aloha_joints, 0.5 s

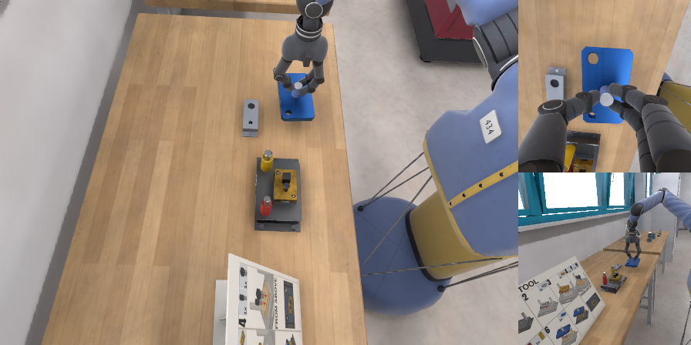R joints 139 54 -127 137 -74 21 -11, 529 -311 101, 0 -1 -100, -100 5 0, 11, tips 0 -18 175, 15 15 177, -15 17 178. Torso joints 558. Base. Camera 728 304 801, -8 -45 -89, -99 11 4
[2.421, 0.939, -2.224, 2.385, -1.299, 0.366, -0.183, 0.07, 0.000, -0.018, 0.175, 0.015, 0.015, 0.177, -0.015, 0.017, 0.178, 0.558, 0.000, 0.000, 0.000]

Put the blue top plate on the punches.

[2.471, 0.857, -2.156, 2.338, -1.295, 0.488, -0.122, 0.00, 0.000, 0.006, 0.164, 0.015, -0.004, 0.168, -0.015, -0.004, 0.169, 0.558, 0.000, 0.000, 0.000]
